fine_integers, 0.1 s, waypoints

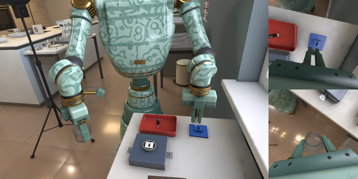R 519 -231 110, 0 1 -100, 88 48 1, 57. L 461 183 69, -1 0 -100, 32 95 0, 13. Base. Camera 979 -44 490, -89 0 -46, 5 100 -9
51916,-23072,11008,-16050,-26992,-155,5748,46087,18319,6931,-5101,-30918,-4,1265,0,0,0

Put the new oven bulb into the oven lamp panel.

51891,-23010,10988,-15949,-27046,-143,4969,46508,16273,7007,-4917,-30924,75,863,28,-19,0
